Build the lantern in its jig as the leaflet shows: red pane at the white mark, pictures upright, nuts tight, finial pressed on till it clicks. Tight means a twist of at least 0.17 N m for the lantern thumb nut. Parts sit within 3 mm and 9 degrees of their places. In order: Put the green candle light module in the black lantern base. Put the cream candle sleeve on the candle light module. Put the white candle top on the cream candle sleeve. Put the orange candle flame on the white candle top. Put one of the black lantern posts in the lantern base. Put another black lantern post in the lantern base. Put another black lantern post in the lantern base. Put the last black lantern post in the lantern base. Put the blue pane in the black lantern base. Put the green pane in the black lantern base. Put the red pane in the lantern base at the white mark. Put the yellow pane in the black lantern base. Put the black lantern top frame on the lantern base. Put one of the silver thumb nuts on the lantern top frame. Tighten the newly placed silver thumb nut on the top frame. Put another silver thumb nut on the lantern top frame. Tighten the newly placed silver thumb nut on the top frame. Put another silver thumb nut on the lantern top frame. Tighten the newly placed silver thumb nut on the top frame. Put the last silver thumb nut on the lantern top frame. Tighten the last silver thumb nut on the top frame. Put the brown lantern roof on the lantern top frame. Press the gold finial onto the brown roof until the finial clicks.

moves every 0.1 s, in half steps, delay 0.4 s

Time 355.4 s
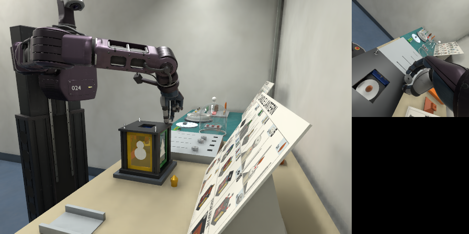C512 R497537425500600499513501599027t512520604i520559606m506559606r491534556l481534549e432487389

Rt500504501i500494500m500494500l501499501
R498500501498500501500t500504501
Rt500505500i500493500m500494500
R498500501498508501500t501502499i499498499m500499499
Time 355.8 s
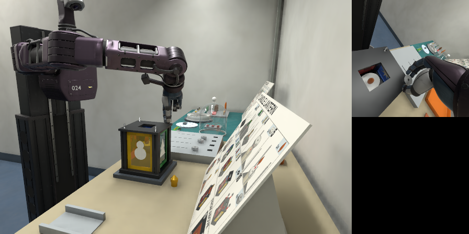C512 R496537426500600500495500600027t512520604i520559606m506559606r491534556l481534549e436488393

R498500501499546498500t501508498i499496499m500496498r500500499e469482468
R500500500499586498500t502513496i499494498m499494497r500500497l500500498
R498498501501610497500t502517495i499491497m499492497e434448447
R498498501501614497500t502515496l501500498
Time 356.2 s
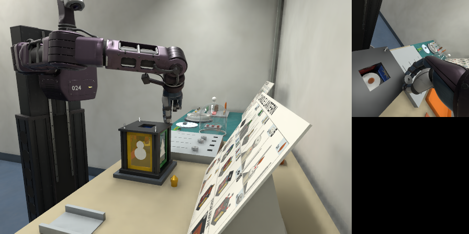C512 R496537426500600499495501600020t512522605i521555606m506555606r491534556l482533550e436488393

R499498503501600497500i498491497r500500498l501501498
R501498504501586497500r500500498e486398523
R501498504501574497500r500500498l500500498
R501498504501562497500e522380584
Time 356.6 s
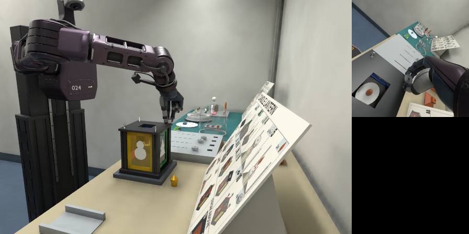C512 R496537426500600498542502591018t512524604i521555606m505554605r492534554l482533548e427482385

R499498503502550499500r500500498l500500498
R498498501501542502500
R498498501501538502500e505482523
R499498503500540500500t502515495r500501498l500501498
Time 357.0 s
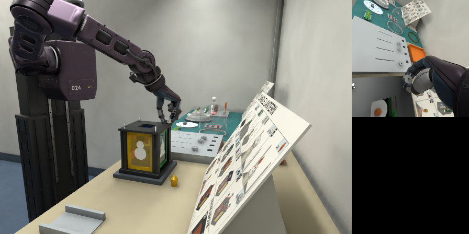C512 R496537426500600498587501549017t512524605i520554605m505554605r492534551l482534546e424463389

R498498501501542497500
R499498503499564498500e504546466
R501498502499592498500e520558475
R501498502501612497500r500501499l500501500e539556501
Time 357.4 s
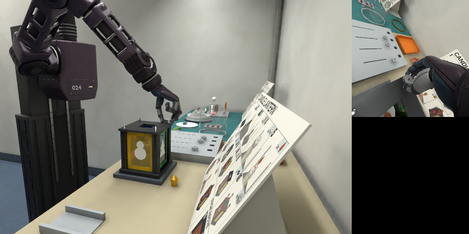C512 R496537426499600498598501520017t512524605i520554605m505554605r492534550l482534545e428448403

R501498502501616497500
R499498503499616498500e557510568
R499498503499616498500e557486599
R499498503499618498500e553492599
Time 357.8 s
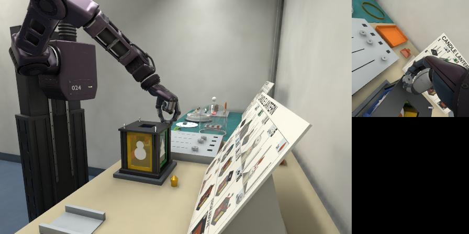C512 R496537426500600499597500476017t512524604i520554605m505554605r492534548l482535543e428457396

R499498503500614500500e546494604
R499498503500580500500e532498577
hold
R498496501500508500500
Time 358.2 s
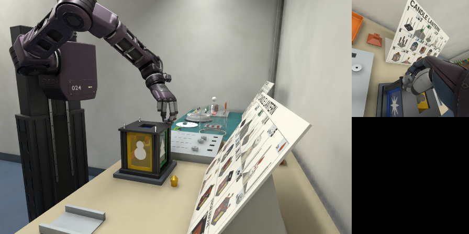C512 R496537426500600499551499414017t512523604i520553605m505553605r492535547l482535543e439460408

hold
hold
R499498503
Rt503513497i499494499m500494498r500501500
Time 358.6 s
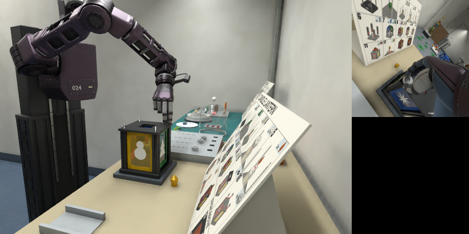C512 R496537426500600499497499400017t511524604i520554605m505554605r492535547l482535543e445459422

R499498503500496500500t501506499i499497499m500497499
R499498503500488500500t500499500i500501500m500501500r500499500
R498498501498456501500t500497500i500503500m500503500r500499500e486504457
R500498500498418501500t500496500i500503500m500504500
R500500500500392500500
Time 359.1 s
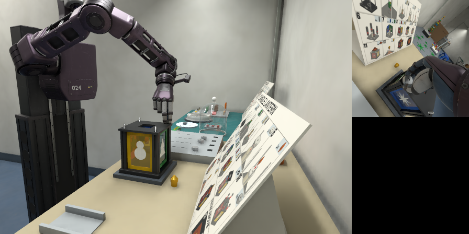C512 R496537426500600499497499400018t511524604i520554605m505554605r492536547l482535543e445459422

R497500502501386502500e449496414
R496500505501386502500i500501500e443526394
R498500501501386502500i500501500m500501500r500499502l500499501
R500500500501384502500t501500500i500501500r500499505l501498503
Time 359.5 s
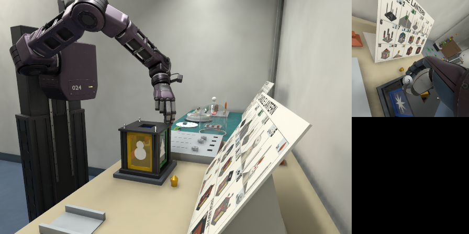C512 R497537425500600498535498406025t511520604i520557605m505557605r492535547l482535543e443459415

R498500501501386502500l501497504
R498500504501398502500l500499504e461502463
R498500501500414500500r500500502l500500503
R501498502500426500500r500500502l500500502
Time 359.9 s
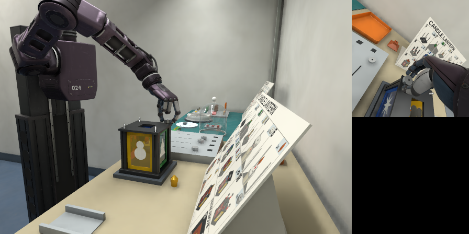C512 R496537426500600498591500459027t511519604i520558605m505559605r492534548l482535544e432461397

R501500502500428500500e486548468
R501498502503428501500r500500502l500500501
R500500500501426502500l500500501
R501500502500416500500
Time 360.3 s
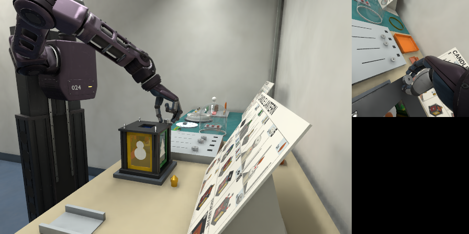C512 R496537426500600498597501525027t512519604i520559605m505559606r492534553l482533548e424462389

R501500504500402500500
R501500504501390502500e555560536
R499500503499384503500e567534559
R499500506500406500500e563510559
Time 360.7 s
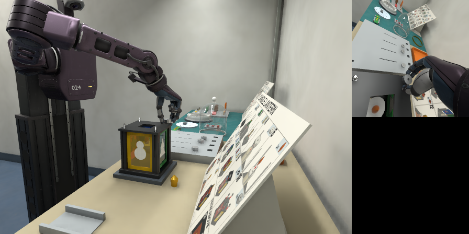C512 R496537425500600498573501568027t512519604i520559605m505559606r492534555l482533549e422475383

R499498506500450500500
hold
hold
hold
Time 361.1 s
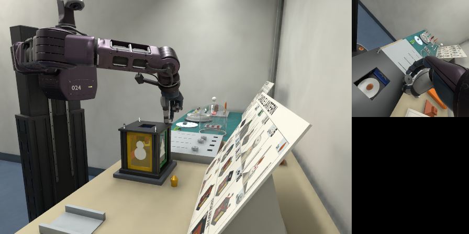C512 R496537425500600499507501600027t512519604i520559605m505559606r492534555l482533550e431487388

Rt501505500i500495500m501495500
hold
Rt500505500i500494500m500494500
Rt500499500i500498500m500494500
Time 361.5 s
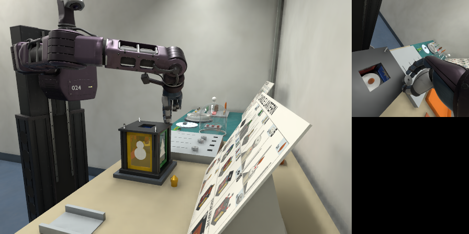C512 R496537426500600499495501600027t512519604i520559605m505559606r492534555l482533550e436487393

Rt500503499i499497499m500498499
Rt501510498i499495499m500496498r500500499l500500499
Rt502515496i499494498m499495497r500500497l501500498
hold
R499500503499506498500t501514496i499492497m500493497l501501498
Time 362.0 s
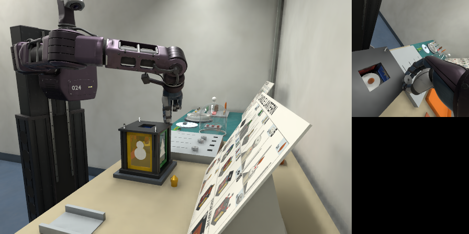C512 R496537426500600499495501600020t512521605i521554606m505554606r492534555l482533550e436487393

R499500503499544498500r500500498l500500498
R498500501499586498500r500500498l500500498e441470446
R498498501499610498500t502515496i498492498r500500498l500500498
R498498501501614497500m499492497r500500498e446426469
R499498503501600497500r500500498l500501498
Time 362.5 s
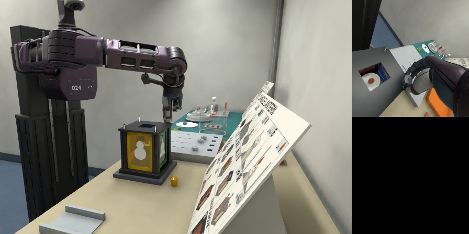C512 R496537426500600499496501600018t513524604i521554605m505554605r492534552l483533548e436487392

R501500504501582497500r500500498e490398525
R501500504501574497500
R501498504501564497500
R499498503502550499500r499501499l500501499e528400597
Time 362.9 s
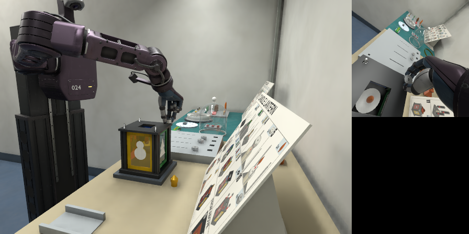C512 R496537426500600498559502580017t512524604i521554605m506554605r492534550l482533545e425478384

R498500501501542502500e518440572
R498500501501540502500
R499500503500540500500
R501500502499544498500t504516495r500501499
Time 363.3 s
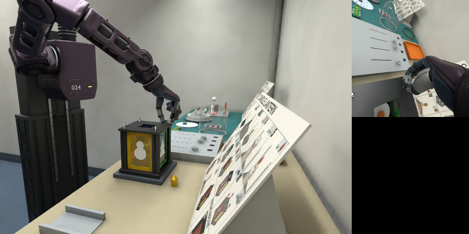C512 R496537426501600498592500540017t512523605i520553605m505553605r492534548l482534544e425456394

R501500502499568498500e506548465
R501500502499596498500e521558477
R501498502501612497500e539558501
R499500503501616497500
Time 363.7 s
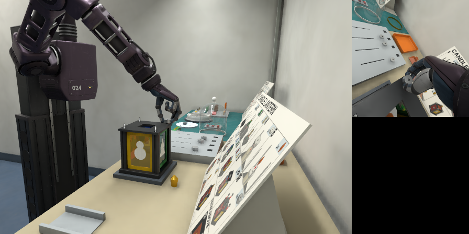C512 R496537426500600499599500513017t511524604i520553605m505554605r491535548l482535543e427450401

R499500503500618500500e559510569
R499500503500618500500e559486600
R499498503499618498500e554492601
R499498503499614498500t501516495i498491497r500501500e545496602
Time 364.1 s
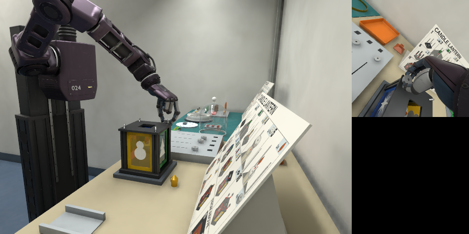C512 R496537426500600499590499456017t513523604i520553605m505553605r491535547l482535543e431459397

R499500503500578500500e529498574
R499498503500534500500
R499498503
hold
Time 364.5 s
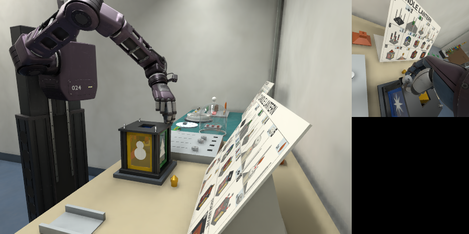C512 R496537426501600499531499405017t513523604i520553605m505553605r491535547l482535543e442459413

hold
Rt504516495
hold
R497498502
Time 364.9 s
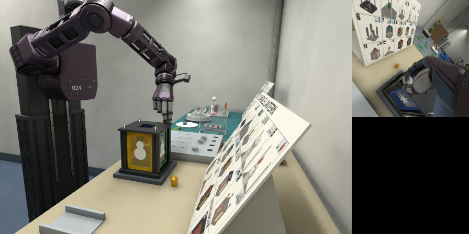C512 R496537426501600499497499400017t511523604i520553605m505554605r492536547l482535543e445459422

hold
hold
R499498503498496501500t502512497i499493498m500494498
R499498503498484501500t501505499i500497499m500498499e496502486
